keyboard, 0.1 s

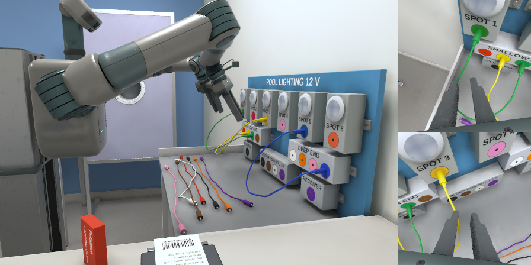R 165 136 1096, 50 87 3, -29 19 -94, 22. L 98 133 1369, 40 86 32, 63 -1 -77, 22. Base. Camera 388, 0 18 98, 100 0 0

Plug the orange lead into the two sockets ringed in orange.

R> a6 f7 s22 k1 e3 L> a10 f6 s4 q3
